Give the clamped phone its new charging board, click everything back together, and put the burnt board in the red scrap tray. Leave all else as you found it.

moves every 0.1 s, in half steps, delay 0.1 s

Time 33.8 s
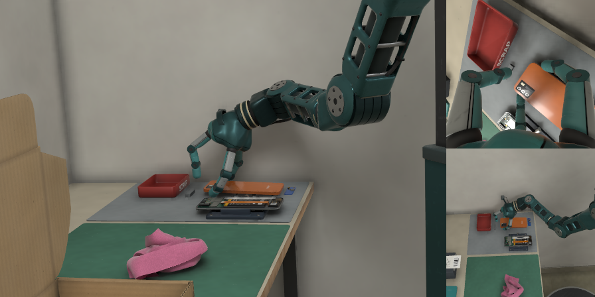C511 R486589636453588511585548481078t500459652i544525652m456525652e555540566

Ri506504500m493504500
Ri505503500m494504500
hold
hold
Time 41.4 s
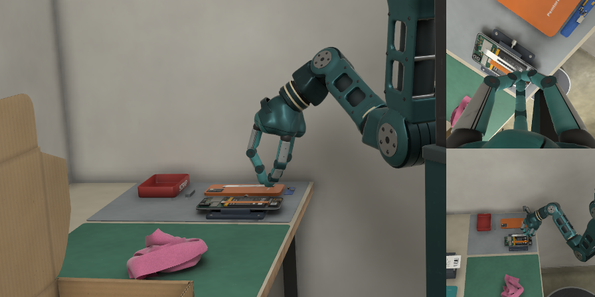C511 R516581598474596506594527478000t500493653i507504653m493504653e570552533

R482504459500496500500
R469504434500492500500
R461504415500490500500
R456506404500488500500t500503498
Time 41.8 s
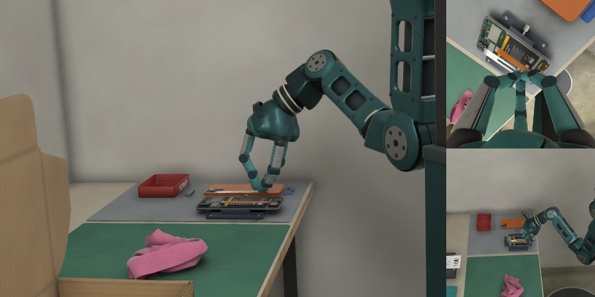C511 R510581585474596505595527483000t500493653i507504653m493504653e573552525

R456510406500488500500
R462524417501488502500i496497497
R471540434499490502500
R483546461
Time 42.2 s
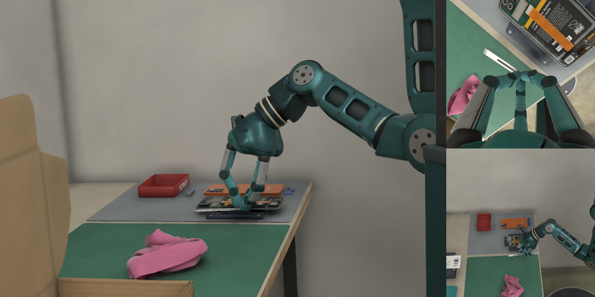C511 R502586567474596503596527491000t500493652i507504653m493504653e580552519

R492538488
R500522500
R501508502500500500500
hold
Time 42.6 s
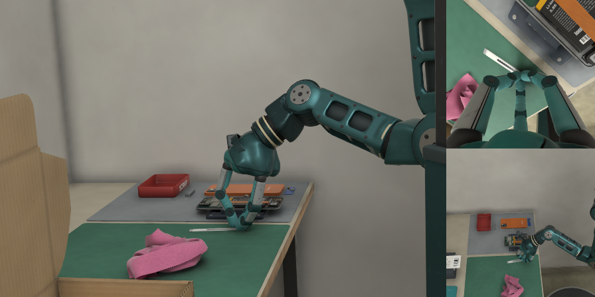C511 R501592566473596502596527491000t500493652i507504653m493504653e581552518

hold
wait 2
Rt500500498i499499498m502499498
Rt500494499i504502499m497502499
Rt500490500i507504500m494504500
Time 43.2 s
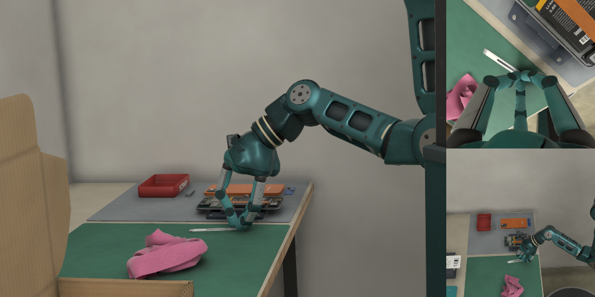C511 R501592566473596502596527491000t500492652i508504652m493504652e581552518

Ri507504501
Rt500495501m495503501
Rt500499500m496502501
Rt500501500i502501501
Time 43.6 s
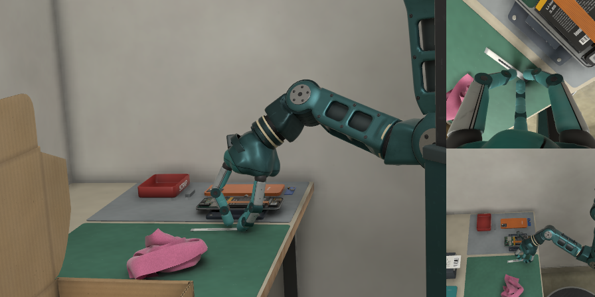C511 R501592566473596502596527491015t500483652i513508652m487507652e581552518

hold
Ri501500501
Rt500501500
R502500499
R500488500i500500501
R503472503t500501500
R514458521500504494500i499500500m501500500
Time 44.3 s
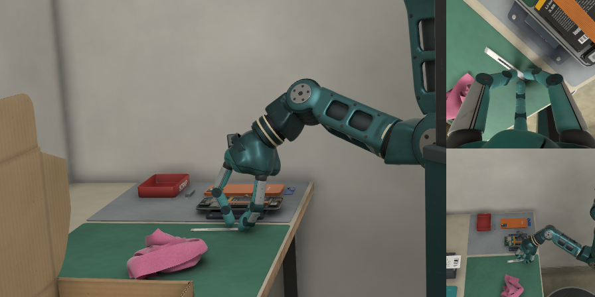C511 R501590566473596502596527491015t500485652i513508653m486508653e580552518

R530458539498508486500t500500501i500500499
R543474556496510480500t500499500
R551492569495512474500
R551502571496514472500
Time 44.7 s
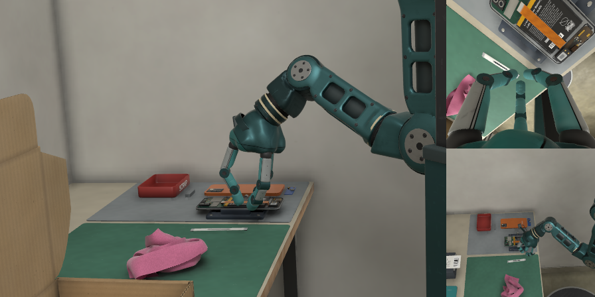C511 R509583575484599502598516485014t500485653i513508652m486508653e574552525

R547506563497512474500
R535512544497508482500
R520516526499506490500
R509512510
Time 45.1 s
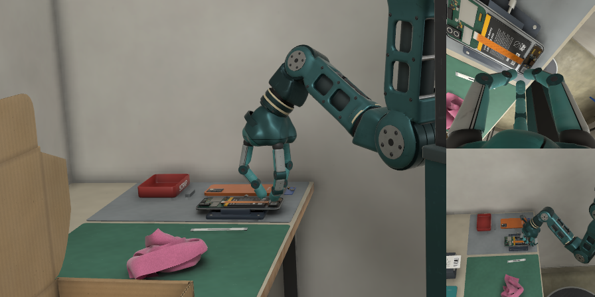C511 R518585586499600499597501478015t500484652i513508652m486508653e569552531

hold
hold
hold
R500508500
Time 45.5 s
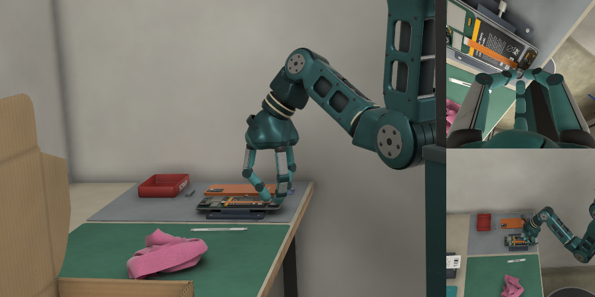C511 R519586587500600500597500477015t500484652i513508652m486508653e569552531

R501512502500498500500t500502500i498499500m503498500
R500510500t500504500i496498500m505497500
hold
Rt500501500i496498500m506497499
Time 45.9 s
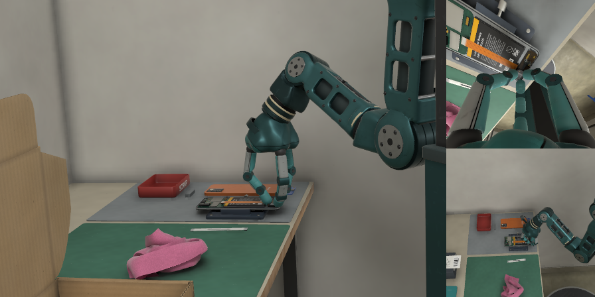C511 R519587587500600500597500478010t500487652i511507653m488507654e569552531

Rt500498500i499500500m507496499
hold
Ri500500499m508496498
Rt500504499i494496497m508495496
Rt500511495i486492492m515491490
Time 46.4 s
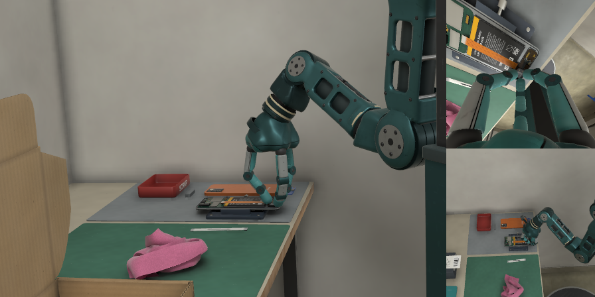C511 R519587587500600500597500478010t500486652i512507653m490506654e569552531

Rt500516492i478488486m521488484
Rt500515492i478487485m522487484
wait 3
R497502505
R497500505
R497498505
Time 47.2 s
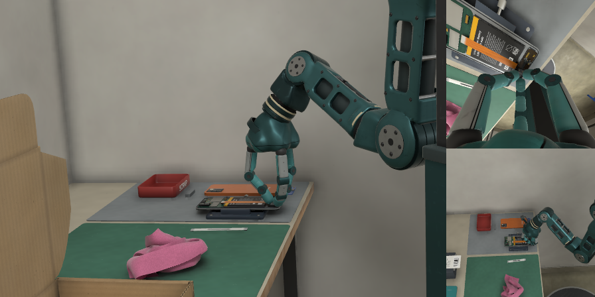C511 R519587587500600500597500478008t500488652i512507653m491505653e569552531

R497496505
R497492505
R497490505
R499492502
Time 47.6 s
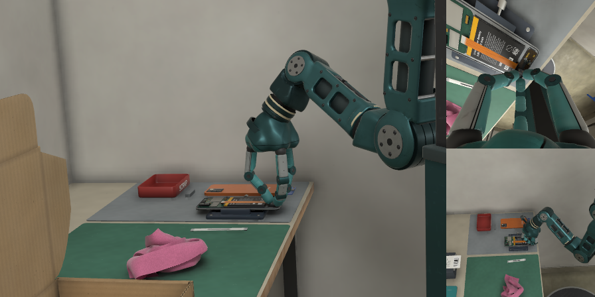C511 R519586587500600500597499478008t500488652i512507653m491505654e569552532

R498494501
R500490500
R500486500
R500486500
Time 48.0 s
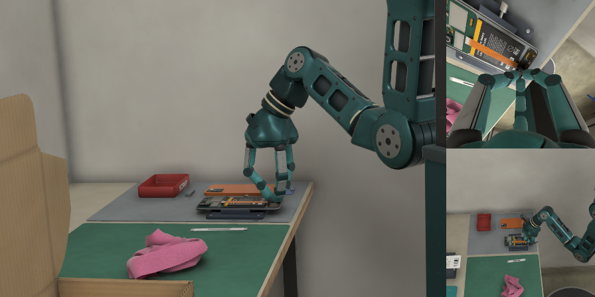C511 R519585587500600500597500478008t500488652i512507653m491505653e569552532

R500488500
R500492500
hold
hold
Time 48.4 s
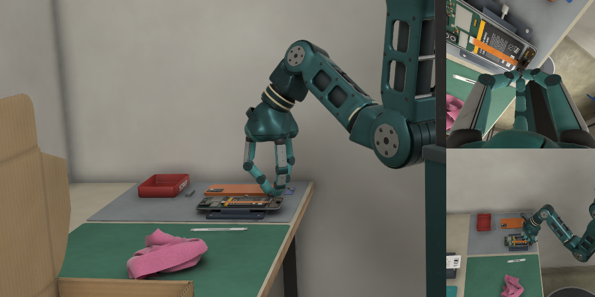C511 R519582588500600500597500478008t500488652i512507653m491505653e568552533

hold
R496500478t500512494i481489488m519489487
R493500454t500510495i483490490m517490489
R487502427500502500500t500509496i484491491m516491490
R484506409t500508496i485491492m515492491
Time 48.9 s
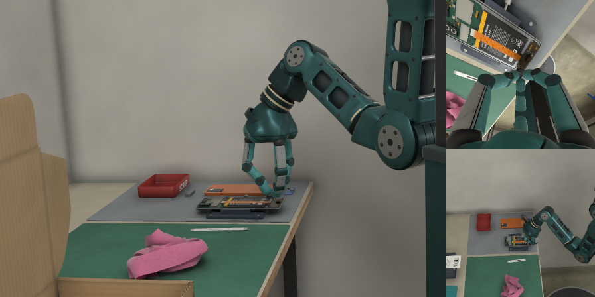C511 R518582581500600500597500477008t500488652i512507653m491505653e571552527

R484520409i486492492m514492491
R486534423t500507496i487492492m513492492
R491540455
R498536484i487493493
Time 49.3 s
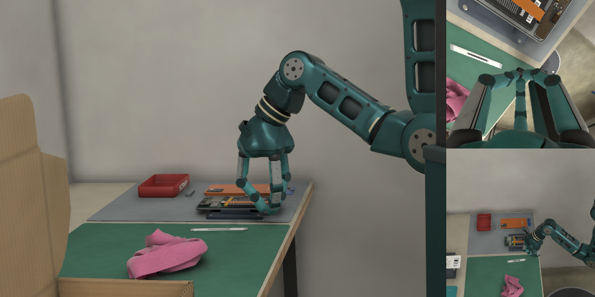C511 R514587563500600500597500477008t500488652i511507653m491505654e580552520

R500522500t500506497m512493493
Ri488493493
R500502500
hold
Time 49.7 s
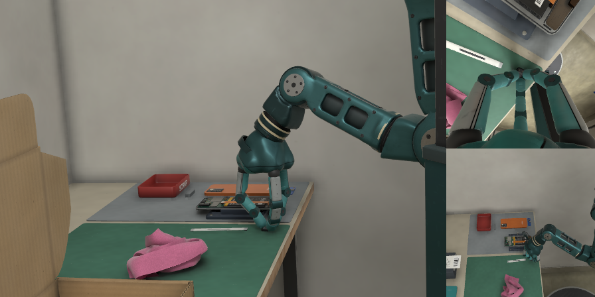C511 R514591563500600500597500477008t500488652i511507653m491505654e581552519

hold
Rt500503498i492495495m508496495
Rt500499500i498499498m500500498
Rt500496501i503501499m495503499
Rt500495501i503502499
Ri504502500m495503500
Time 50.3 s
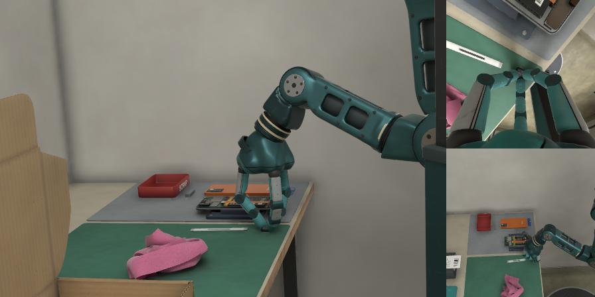C511 R514592563500600500597500477013t500485652i512507652m488507652e581552519

hold
hold
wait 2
R500482500
R502466506501500502500
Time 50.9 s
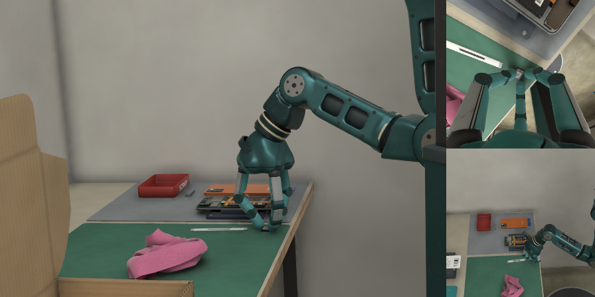C511 R514591563500600500597500477018t500483652i515509652m485509652e581552519

R505462526503500510500
R511466545506500519500t500502500i498499500m502499500
R517478558506500527500t500503499i496498499m503498499
R518492563507500531500t500502500i498499500m501499500
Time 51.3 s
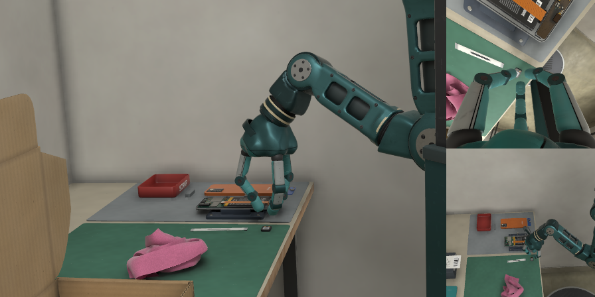C511 R516584569490599502597510477017t500484652i514508652m486508652e580552517

R517500566507500531500t500502499i497498499m503498499
R516500564509500531500t500505498i494497497m506496497
R516500562509500531500t500501500i499499500m501499500
R515504558508500529500t500499501i502501501m499501501
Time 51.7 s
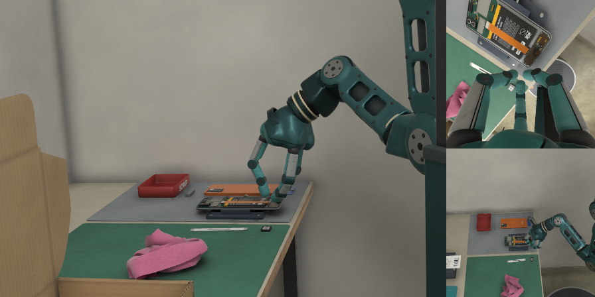C511 R519583583467594507592534478007t500488651i510506651m490506651e576552516

R513510544506500521500
R508516527504500513500
R504512513
R501504504
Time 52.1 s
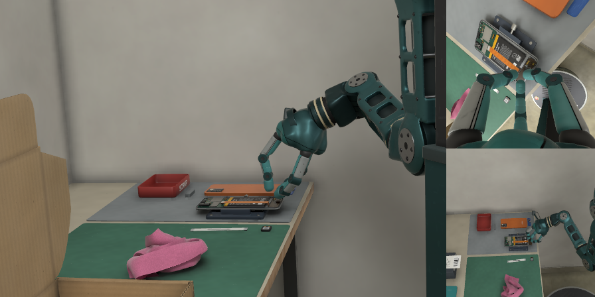C511 R521585591454588511586547480012t500486652i512507652m488507652e574552518

hold
hold
hold
hold
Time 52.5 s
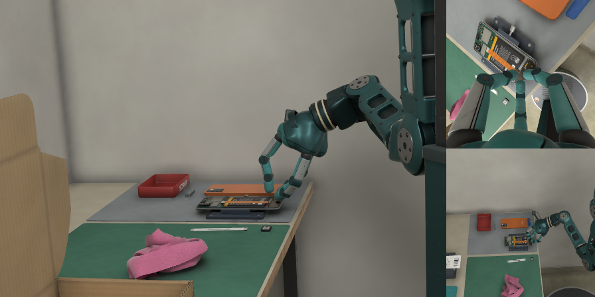C511 R521585592454588511586547480012t500486652i513507652m488507652e574552518

R498508501
R498514501498498501500t500502500i498499500m502499500
Rt500505500i496498500m504498500
hold
Rt500505500i496498500m504498500
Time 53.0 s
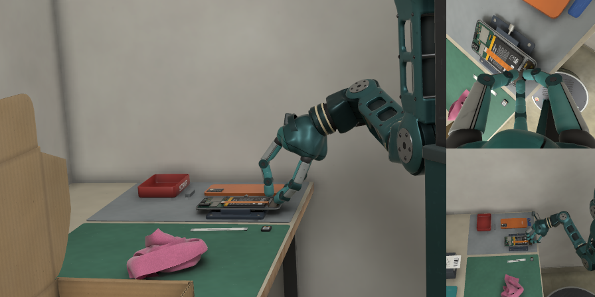C511 R520587592454588510586547480007t500488652i511506652m490506652e574552518

R500500500t500505500i496498500m504498500
Rt500505500i496498500m504498500
Rt500502500i499500500m501500500
Rt500503498i495497497m505497497
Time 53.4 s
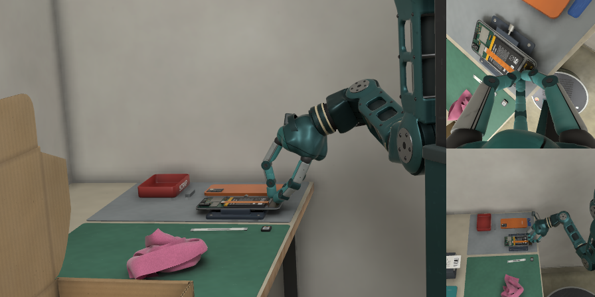C511 R520587592454588510586547480001t500493653i508505653m492505653e574552518

hold
hold
hold
R500490500
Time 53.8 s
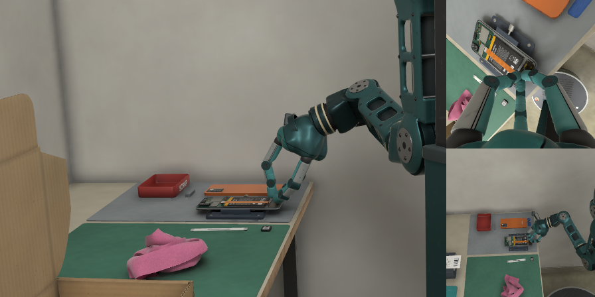C511 R520587592454588510586547480001t500493652i508505653m492505653e574552518

R500480500
R500474500
R500476500
R500484500
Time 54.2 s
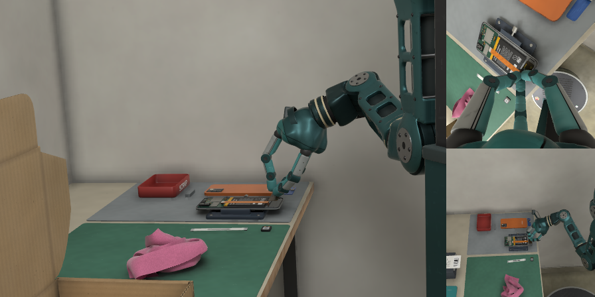C511 R520582592454588510586547480001t500493652i508505653m492505653e574552519

hold
hold
hold
hold
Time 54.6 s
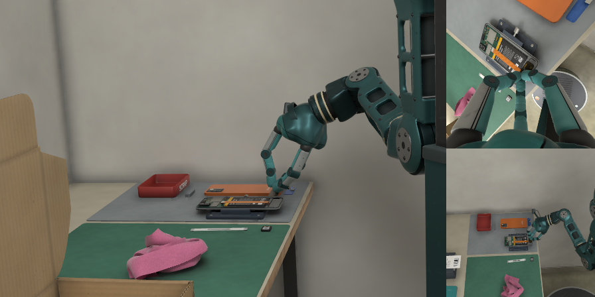C511 R520582592454588510586547480001t500493652i508505653m492505653e574552519

hold
hold
hold
hold
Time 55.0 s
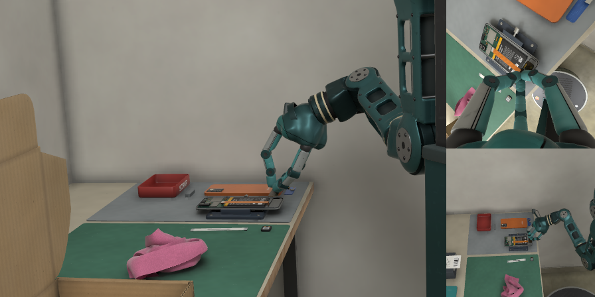C511 R520582592454588510586547480001t500493652i508505653m492505653e574552519

hold
hold
hold
hold
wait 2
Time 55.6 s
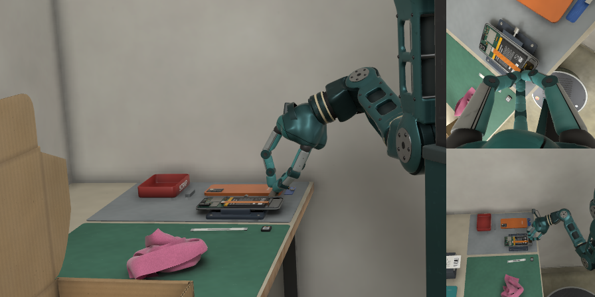C511 R520582592454588510586547480001t500493652i508505653m492505653e574552519

hold
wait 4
R483500513502504499500
R465498529502508499500
R445498547500512500500
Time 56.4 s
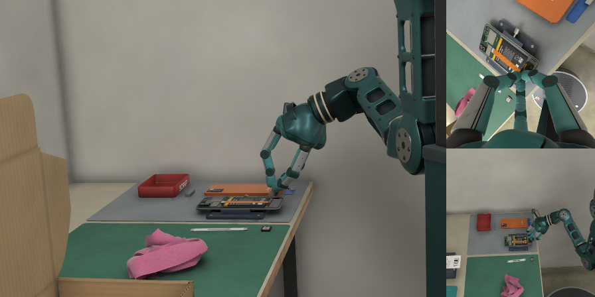C511 R518582594455588511586547479000t500493652i508505653m492505653e574552521

R430498560500516500500
R419498565500518500500
R415498566500518500500
R415496568502518501500
